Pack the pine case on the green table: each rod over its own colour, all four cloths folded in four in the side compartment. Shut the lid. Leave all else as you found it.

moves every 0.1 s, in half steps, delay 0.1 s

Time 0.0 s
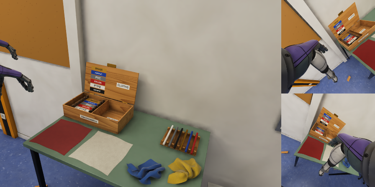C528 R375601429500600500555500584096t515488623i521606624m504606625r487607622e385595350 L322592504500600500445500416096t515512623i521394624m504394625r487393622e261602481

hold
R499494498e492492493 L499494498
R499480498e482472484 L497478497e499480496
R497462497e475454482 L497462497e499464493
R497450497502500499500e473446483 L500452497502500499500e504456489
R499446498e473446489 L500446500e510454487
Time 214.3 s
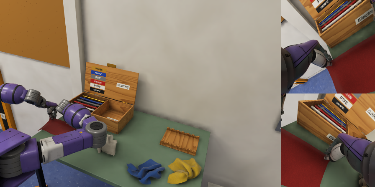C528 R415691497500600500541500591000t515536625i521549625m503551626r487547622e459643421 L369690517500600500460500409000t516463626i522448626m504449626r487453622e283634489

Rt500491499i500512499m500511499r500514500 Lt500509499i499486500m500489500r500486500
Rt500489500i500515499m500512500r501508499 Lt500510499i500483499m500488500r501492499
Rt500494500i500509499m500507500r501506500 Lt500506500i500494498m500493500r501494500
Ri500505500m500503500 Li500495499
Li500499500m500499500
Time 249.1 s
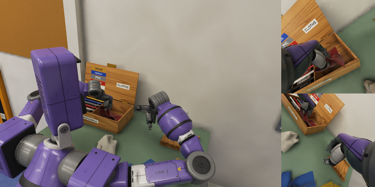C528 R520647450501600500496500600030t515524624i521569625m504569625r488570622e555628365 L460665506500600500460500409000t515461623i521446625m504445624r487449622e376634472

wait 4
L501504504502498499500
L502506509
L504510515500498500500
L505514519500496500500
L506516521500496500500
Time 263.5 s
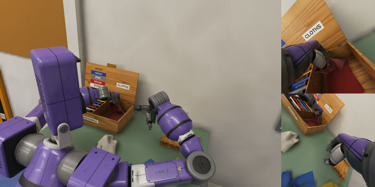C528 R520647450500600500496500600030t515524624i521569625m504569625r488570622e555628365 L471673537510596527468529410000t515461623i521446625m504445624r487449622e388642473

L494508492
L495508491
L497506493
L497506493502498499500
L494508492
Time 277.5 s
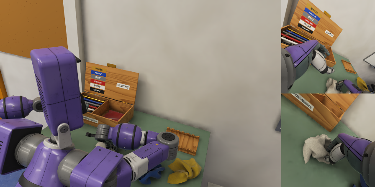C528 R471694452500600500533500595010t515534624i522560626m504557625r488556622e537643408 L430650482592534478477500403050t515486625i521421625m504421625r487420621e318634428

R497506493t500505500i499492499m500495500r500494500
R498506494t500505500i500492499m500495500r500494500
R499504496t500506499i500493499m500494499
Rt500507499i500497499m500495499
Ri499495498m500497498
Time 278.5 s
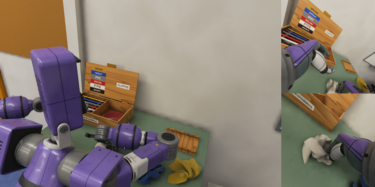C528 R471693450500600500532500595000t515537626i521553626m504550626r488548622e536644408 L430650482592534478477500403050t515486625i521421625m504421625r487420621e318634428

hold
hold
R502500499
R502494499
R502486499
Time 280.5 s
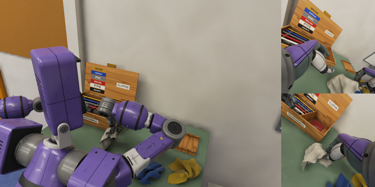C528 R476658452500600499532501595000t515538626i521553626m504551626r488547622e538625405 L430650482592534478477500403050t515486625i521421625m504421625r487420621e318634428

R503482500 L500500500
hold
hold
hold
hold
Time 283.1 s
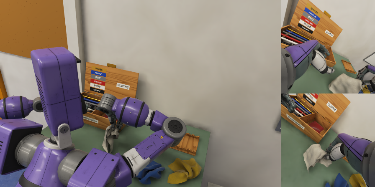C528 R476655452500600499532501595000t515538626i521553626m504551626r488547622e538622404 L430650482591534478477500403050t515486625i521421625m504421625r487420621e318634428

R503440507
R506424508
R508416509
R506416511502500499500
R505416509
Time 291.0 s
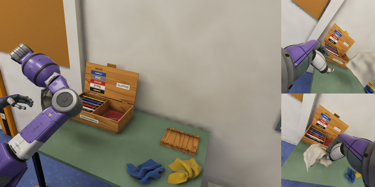C528 R396612467500600500559500581000t515538625i521553626m504551626r488547622e437597408 L350651488594531485485500401045t515483625i521423625m504423625r487422621e233639441

R522510521500534500500e483482501 L535502502499488496500
R522510521500534500500 L535504502499488496500
R522512521500534500500 L537504501499490496500
R522512521502534499500e480492511 L537504501502490496500
R522512521502534499500e478486508 L536504500502488496500
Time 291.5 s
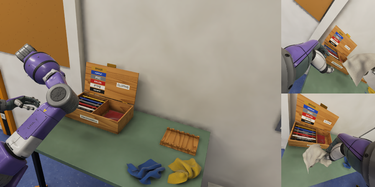C528 R402615473500600500582500557000t515538625i521553626m504551626r488547622e433593409 L360652489596528495495501400045t515483625i521423625m504423625r487422621e240647450

R522510521500534500500e475486507 L536502500499488496500
R522512521500534500500e473486511 L537504501499488496500
R522512521502534499500e472488513 L537506501500490497500
R522510521502536499500e470490514 L537506501500490497500
R522512521500534500500e467492516 L537504501499488496500
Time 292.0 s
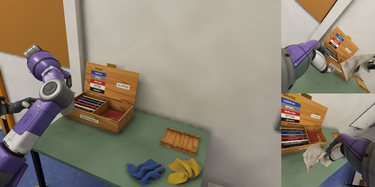C528 R408619479500600500596500528000t515538625i521553626m504551626r488547622e426590412 L370653489597524505505501400045t515483625i521423625m504423625r487422621e252657459

R522512521500534500500e465494518 L537504501499488496500
R522512521500534500500e464498519 L537504501500488497500
R522510521500534500500e461500521 L537504501502490496500
R522510521502534499500e460504524 L537504501501490494500
R522512521502534499500e454506529 L537506501499488496500
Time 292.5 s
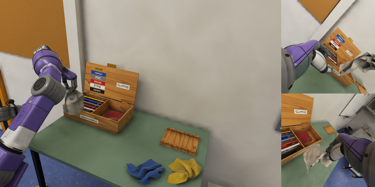C528 R414622484499600499600501497000t515538625i521553626m504551626r488547622e416589417 L380654490597521515515501401045t515483625i521423625m504423625r487422621e266666465

R522512521500534500500e450512530 L536504500500488497500
R517510517500528500500e453514528 L528504500500492497500
R513506513502520499500e464512522 L523502500500494497500
R505502506502510499500
R501500502
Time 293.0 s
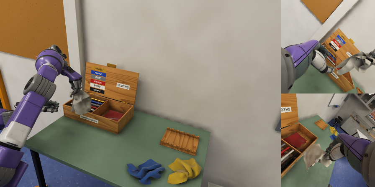C528 R419624489500600500595500469000t515538625i521553626m504551626r488547622e405592424 L388655491596518524524500403045t515483625i521423625m504423625r487422621e279672467

L500500500
hold
hold
hold
hold
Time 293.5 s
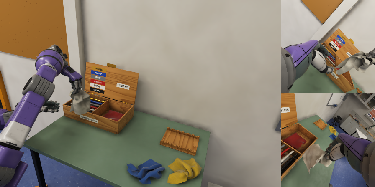C528 R420625489500600500595500468000t515538625i521553626m504551626r488547622e404592424 L388655491595517524524500403045t515483625i521423625m504423625r487422621e280672467

hold
hold
hold
hold
hold
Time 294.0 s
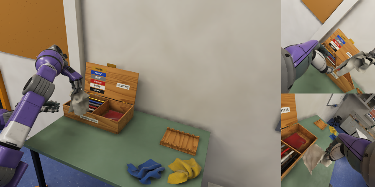C528 R420624489500600500595500468000t515538625i521553626m504551626r488547622e404592424 L388655491595517524524500403045t515483625i521423625m504423625r487422621e280672467

hold
hold
hold
hold
hold
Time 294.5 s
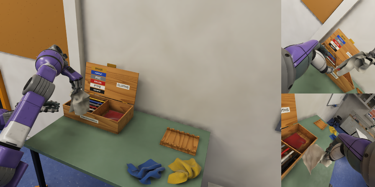C528 R420624489500600500595500468000t515538625i521553626m504551626r488547622e404592424 L388655491595517524524500403045t515483625i521423625m504423625r487422621e280672467

hold
hold
hold
hold
hold
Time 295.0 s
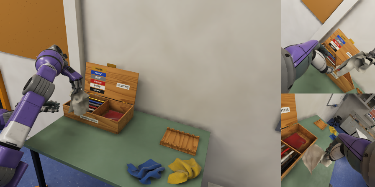C528 R420624489500600500595500468000t515538625i521553626m504551626r488547622e404592424 L388655491595517524524500403045t515483625i521423625m504423625r487422621e280672467

hold
hold
hold
L509502498500492500500t500495500i500506500m500506500r500505500
L518502493500484500500t500490500i500511500m500511500r500511500
L530506489500478500500t500495499i500503500m500501500r500507500e575520504
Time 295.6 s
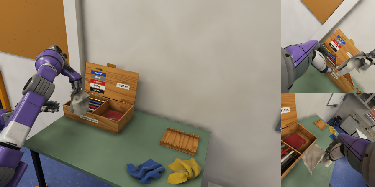C528 R419624489500600500595500468000t515538625i521553626m504551626r488547622e404592424 L389655491595517526527500404043t515482625i521424625m504424625r487423621e282673467

L536508487500472500500i500501500m500501500r500501500
L540508489500470500500t500497500i500503500m500503500r500502500e602532487
L541508493500472500500t500494499i500506499m500505499r500503500e597536474
L535506502500482500500t500500501i500502500m500502500r500502500e571532471
L529504510500492500500t500499500i500501500m500501500r500502500e542526476
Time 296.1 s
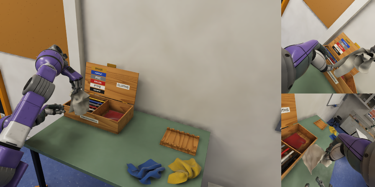C528 R420624489500600500595500468000t515538625i521553626m504551626r488547622e404592424 L398657489586517548549500413027t515474624i521432625m504432625r487431621e306680465

L527504517t500494499i500503500m500502500
L525504518t500498500i500501500m500502500
L523502520t500495499i500503499
L525502518t500503500i500499500
L520502515t500502500
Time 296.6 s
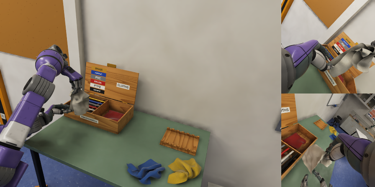C528 R420624489500600500595500468000t515538625i521553626m504551626r488547622e404592424 L405658493584517551552500415021t515471624i521435625m504434625r487433621e313683462

L513502510
L507502505
hold
hold
hold
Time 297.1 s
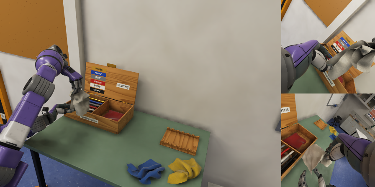C528 R420624489500600500595500468000t515538625i521553626m504551626r488547622e404592424 L408658496584517551552500414023t515472624i521434625m504434625r487433621e316683462

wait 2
Lt500496500i500504500m500505500r500504500
hold
Li500504500m500505500r500504500
Lt500497500i500504500m500505500r500504500
Lt500497500i500504500m500505500r500504500
Li500505500m500505500r500504500
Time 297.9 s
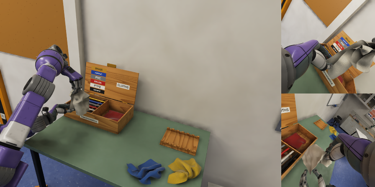C528 R420624489500600500595500468000t515538625i521553626m504551626r488547622e404592424 L408658496584517551552500414013t515468624i521440625m504441625r487439621e316683462

Lt500497500i500505500m500505500r500505500
Lt500497500i500505500m500505500r500504500
Lt500497500i500505500m500505500r500505500
Lt500497501i500505500m500506500r500505500
Lt500497501i500505500m500506500r500505500
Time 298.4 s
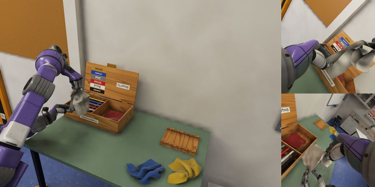C528 R420624489500600500595500468000t515538625i521553626m504551626r488547622e404592424 L408658496584517551552500414001t515463624i521447626m504448626r487446621e315683462

Lt500496500i500505499r500505500
Lt500493499i500505498r500505500
Lt500492499
Lt500494499i499501500
Lt500492497i499504499m501503498
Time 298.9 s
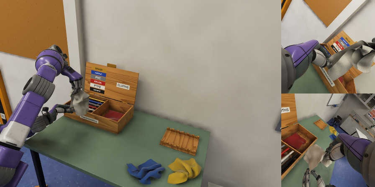C528 R420624489500600500595500468000t515538625i521553626m504551626r488547622e404592424 L408658496584517551552500414000t516461626i522449625m503452627r487453622e315683462

Lt500488495i499508497m501505497
Lt501486495i499509497
hold
hold
hold
hold
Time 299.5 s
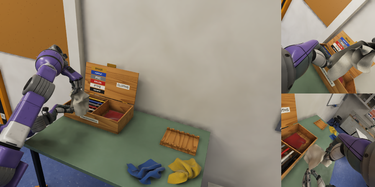C528 R420624489500600500595500468000t515538625i521553626m504551626r488547622e404592424 L408658496584517551552500414000t516461625i521450626m504452626r487453622e315683462

hold
hold
hold
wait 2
R503500497500494500500 L496496501498504504500
R506498495500486500500 L490490503495510509500
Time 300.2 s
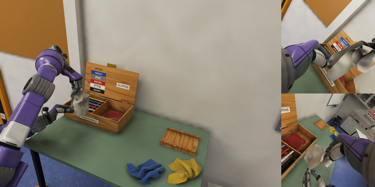C528 R420624489500600500595500468000t515538625i521553626m504551626r488547622e404592424 L408658496584517551552500414000t516461625i521450626m504452626r487453622e315683462

R509496492500478500500 L484484503493514516500
R510498490500470500500 L480482503492520522500e466468528
R508498488500466500500e549482466 L478482502490522523500e464464529
R510496490500466500500e551488467 L478480502490522523500e464464526
R511496488500468500500e547494470 L481482502492522522500e469466522
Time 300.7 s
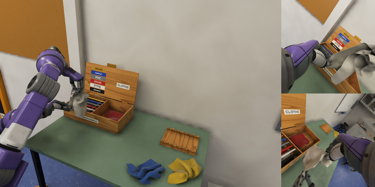C528 R422624487500600500600500490000t515538625i521553626m504551626r488547622e413587417 L404655496587534537539501408000t516461625i521450626m504452626r487453622e309677467

R511496488500468500500e547498470 L480480503493522523500
R510498490500468500500e543500471 L481480502493520523500
R508498488500468500500 L481476502496520524500
R507498489500470500500 L484478503499520524500
R507498489500474500500 L484476503499522524500
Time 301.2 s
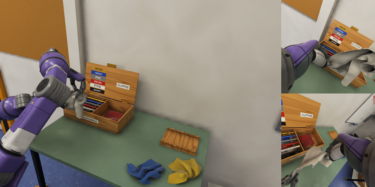C528 R424623484501600500598499521000t515538625i521553626m504551626r488547622e425586409 L399650495583554518520502402000t516461625i521450626m504452626r487453622e302667473

R504498489500474500500 L484474503500522526500
R504498489500472500500e539516479 L483474501501520527500
R504498489502472499500e543524483 L484474500503520526500
R507498489502472499500e540526483 L486474498503520526500
R506496488502472499500e537526483 L486472501503520526500
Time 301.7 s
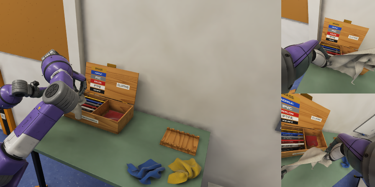C528 R426623481502600501589498545000t515538625i521553626m504551626r488547622e435589402 L394644495570572503500505400000t515461625i521450626m504452626r487453622e299655476

R506498488500472500500e537528483 L487472500503520526500
R506498488500470500500e533522481 L489472499504518525500
R504500489502468499500e533526481 L489472499506518526500
R502498490502472499500e529528485 L490472500507518528500
R504500492500474500500e524524486 L492472499507516528500
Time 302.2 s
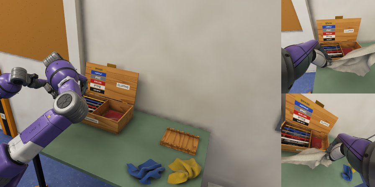C528 R427622478503600503573496568000t515538626i521553626m504551626r488547622e445596397 L390638495550586496480507402000t515461625i521450626m504452626r487453622e300643478

R505500493502474499500e523524487 L493470498509516527500
R504500492502474499500e524528488 L493468498510514528500
R504500492502472499500e523526487 L493468498511514527500
R505498493502472499500 L493466498511514527500e511438494
R504500492503472500500e510506490 L493466498513514528500e505432491
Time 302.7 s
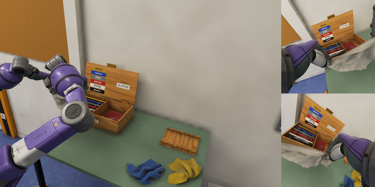C528 R428622476503600504554495584000t516538626i521553626m504550626r488547622e451603394 L387630494526596498464507407000t516460625i521450626m504452626r487453622e305631478

R504500492503472500500e516516479 L493466498513514528500e506432488
R504500492501476502500 L496476498510510522500e508448488
R505500493500484500500 L496482501507508515500e502462490
R503500497500492500500 L494490502503504507500
R503500500
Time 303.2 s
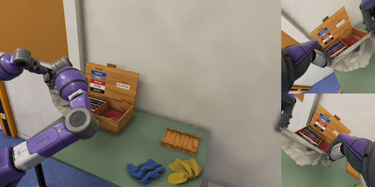C528 R428622475502600506533493594000t517538626i521553626m504550626r488547622e455606389 L386622494505600505453507412000t516460625i522449626m504452626r487453622e307615475

hold
hold
hold
hold
hold
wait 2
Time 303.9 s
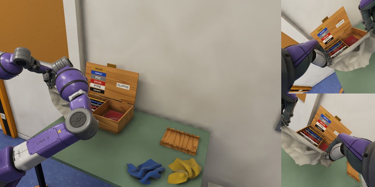C528 R428622475502600506532493595000t517538626i521553626m504550626r488547622e455606389 L385622494504600506452507413000t516460625i522449626m504452626r487453622e307615475

hold
R494500502t499512496i500493498m500499499r499503500
R487500506t498499498i500505500m500510500r499513501
R489500506t498485499i500517499m500517500r499523500
Rt498481499i500520499m500519500r499523500
Rt499482500i500515499m500513499r501515499
Rt500492500i500508500m500510500r501507499
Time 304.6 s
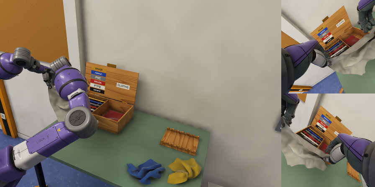C528 R426622476502600506532493594023t515527625i521566626m504565626r486568622e454606391 L385622494504600506452507412000t516460625i521449626m504452626r487453622e307615475

Ri500503500
hold
Rm500501500
hold
hold
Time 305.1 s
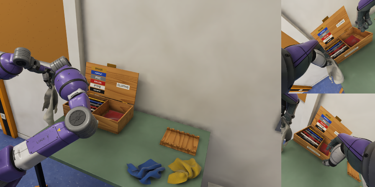C528 R426622476502600506533493594040t515519625i521574626m504574626r487574621e454606391 L385622494504600506452507412000t516460625i521449626m504452626r487453622e307615475

hold
hold
hold
hold
hold
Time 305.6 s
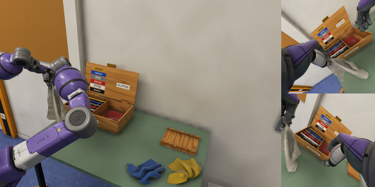C528 R426622476502600506533493594040t515519625i521574626m504574625r487574621e454606391 L385622494504600506452507412000t516460625i521449626m504452626r487453622e307615475

hold
R505500496502502506500 L500496500500502500500
R514500492504506512500 L500492500500504500500
R524500486508510519500 L502488499503506500500
R527502483510512522500 L502486499503508500500
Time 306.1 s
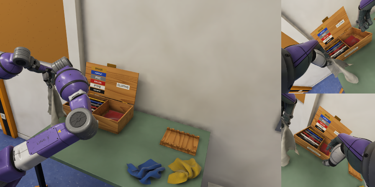C528 R427622475498600508535493594040t515519625i521574626m504574625r487574621e455607389 L385621494504600506451507413000t516460625i521449626m504452626r487453622e307615475

R529502479510512525500 L502482499502508499500
R528502480511512527500 L500482500502508499500
R528504480511512527500 L500482500502508499500
R525508480511512527500 L500484500503508500500
R523510481511512527500 L500484500503510500500
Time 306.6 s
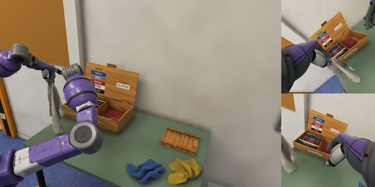C528 R434622470477595519547494588040t515519625i521574626m504574625r487574621e461614378 L385617494505600507445509417000t515460625i521449626m504452626r487453622e306613475

R518516481513512526500 L502484499502510499500
R513522482513512526500 L502484499502510499500
R509526482514512524500e509524447 L502486499502510499500
R506530482516512523500 L502486499502512499500
R503534482516512523500 L500486500502512499500
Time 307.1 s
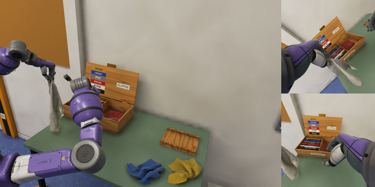C528 R438627466458584534558496582040t515519625i521574626m504574625r487574621e465622365 L385613494507599509437511423000t515460625i521449626m504452626r487453622e306612474

R502536483516512523500 L502486499502512499500
R501536482516512523500 L502486499500512497500
R501536482516512523500 L502486499500512497500
R499536483516512523500 L502488499502512499500
R500530487513510520500 L503490500502510499500
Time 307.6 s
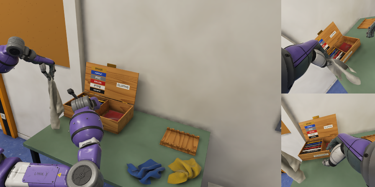C528 R438636462447567551567497574040t515519625i521574626m504574625r487574621e465631350 L386609493509599509429513431000t515460625i521449626m504452626r487453622e306612474

R500520490508506514500 L501492502502506499500
R501510494503504507500 L500496500
L499498498500502500500
R500502500
hold
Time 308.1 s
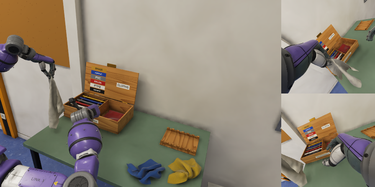C528 R437640460443557559572500570040t515519625i521574626m504574625r487574621e464633343 L386607493510599509425514435000t515460625i521449626m504452626r487453622e306611474

hold
hold
hold
hold
hold
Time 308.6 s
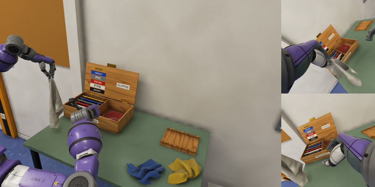C528 R437640460443557559572500570040t515519625i521574626m504574625r487574621e464633343 L386607493510599509425514435000t515460625i521449626m504452626r487453622e306611474

hold
hold
hold
hold
hold
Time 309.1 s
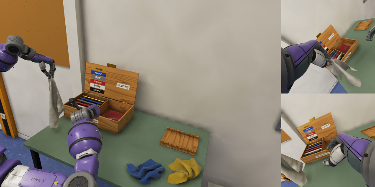C528 R437640460443557559572500570040t515519625i521574626m504574625r487574621e464633343 L386607493510599509425514435000t515460625i521449626m504452626r487453622e306611474

hold
hold
hold
hold
hold
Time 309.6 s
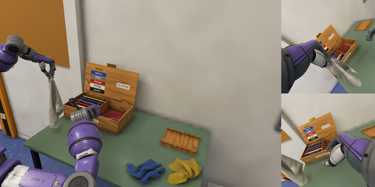C528 R437640460443557559572500570040t515519625i521574626m504574625r487574621e464633343 L386607493510599509425514435000t515460625i521449626m504452626r487453622e306611474

hold
hold
hold
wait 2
R494502502503502500500t500503500i500497500m500497500r500498500 L501500502500496500500
R488504507506502501500i500499500m500499500r500495500 L501500502500490500500
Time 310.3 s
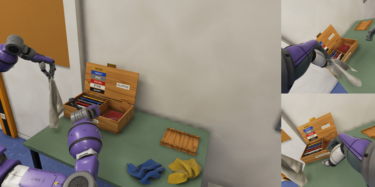C528 R437640460443557559572500570040t515519625i521574626m504574625r487574621e464633343 L386607493510599509425514435000t515460625i521449626m504452626r487453622e306611474

R480506511510504500500t500507499i500496499m500498499 L503500500500484500500
R476508514513506500500t500501500i500499500m500499500 L503500500500480500500
R473508514514508502500t500504499i500497500m500498500 L504500499500480500500
R473508514514508502500t499500500i500499500 L504500502501480502500
R473510514514508502500t500502500 L504500502500478500500
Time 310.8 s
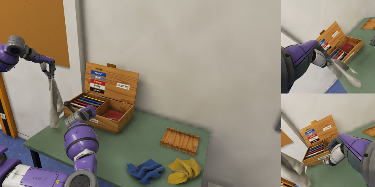C528 R432641463446552566575494566033t515524624i521571625m504572625r487570621e465634345 L387607493509599510435514425000t515460625i521449626m504452626r487453622e308610473

R473510514514508502500t500506499i500497499m500499499 L503500500500478500500
R473510514513508500500t500501500i500499500m500499500 L503500500500480500500e509484492
R473508514513508500500t500504499i500497500m500498500 L504500502500480500500
R474508516514506502500t500496501i500501501m500499501 L504500502500480500500
R474510516514506502500 L503500500501478502500
